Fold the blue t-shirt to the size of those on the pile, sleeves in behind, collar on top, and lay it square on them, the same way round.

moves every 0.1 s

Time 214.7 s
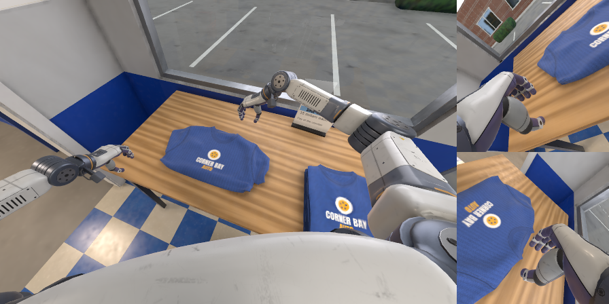C554 R529623390500600501406500535048t515515625i521578625m504578626r487579622l473581609e601574319 L401638340503598520465519408048t515485624i521422625m504421625r487421621l472419610e364567233 E491554

L589506536503529502500e516546551
L594500532503530502500e520538555
L595496524502531502500e524530557
L597494514500531501500e527523558
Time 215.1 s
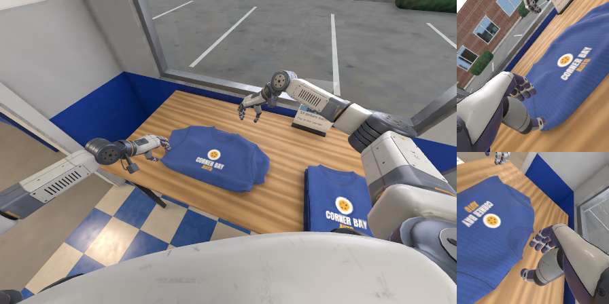C554 R529623390500600500406500535048t515515625i521578625m504578626r487579622l473581609e601574319 L436638351508598520433520429048t515485624i521422625m504421625r487421621l472419610e371582253 E491554

L598494504498532501500e531518559
L594493494496532501500e533512557
L587491486495532502500e534505554
L581488480495532503500e535499552
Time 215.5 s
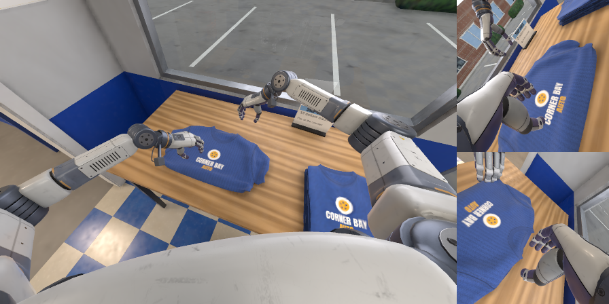C554 R529623390500600500406500535048t515515625i521578625m504578626r487579622l473581609e601574319 L471635348512599511409516462048t515485624i521422625m504421625r487421621l472419610e383587275 E491554

L571488477496531504500e535494548
L563488475497530504500e535491544
L553488474498528505500e533489538
L544488474498526505500e531487534
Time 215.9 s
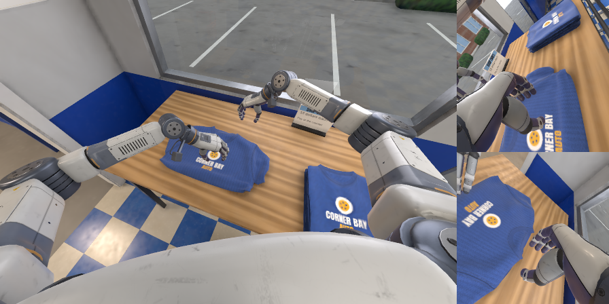C554 R529623390500600500406500535048t515515625i521578625m504578626r487579622l473581609e601574319 L493631338509600503400509498048t515485624i521422625m504421625r487421621l472419610e396584292 E491554

L537489475498524505500e529486529
L530491478499521505500e526487524
L524493481499518504500e523488520
L518495484499515504500e519490516
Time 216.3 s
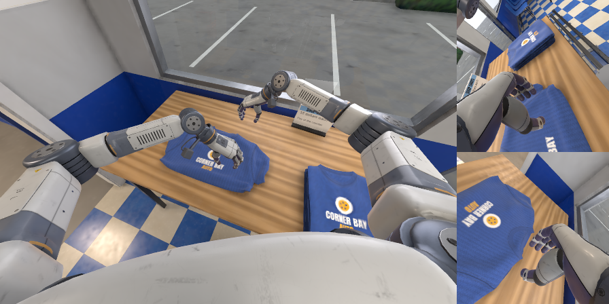C554 R529623390500600500406500535048t515515625i521578625m504578626r487579622l473581609e601574319 L503628331504600501403503523048t515485624i521422625m504421625r487421621l472419610e407579301 E491554

L513495487499512503500e515492512
L509496490500509502500e511494508
L505498494500505501500
hold
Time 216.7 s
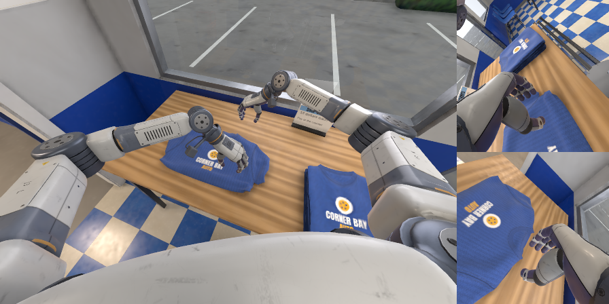C554 R529623390500600501406500535048t515515625i521578625m504578626r487579622l473581609e601574319 L507626327500600500406500535048t515485624i521422625m504421625r487421621l472419610e411576305 E491554

hold
hold
R500504500t500493500i500507500m500507500r500507500l500507500 L500504500t500507500i500493500m500493500r500493500l501496500
R501510499 L500509500
R501518499499500500500 L501516500l500497500
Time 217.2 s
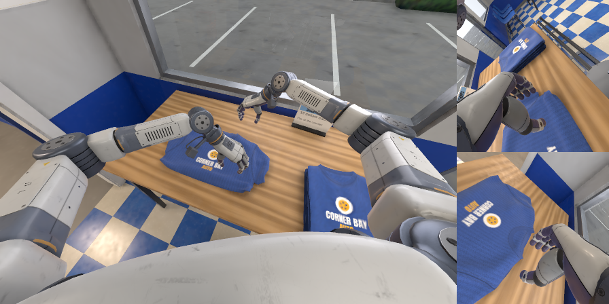C554 R529623390500600501406500535055t515512625i521582626m504582626r487583622l473586610e601575318 L507627327500600500406500535055t515488624i521418625m504418625r487417622l473416610e411577305 E491554

R502523499 L501520500l499497500
R502527499 L501525500
R502529499 L501527501
R501530498 L502528500
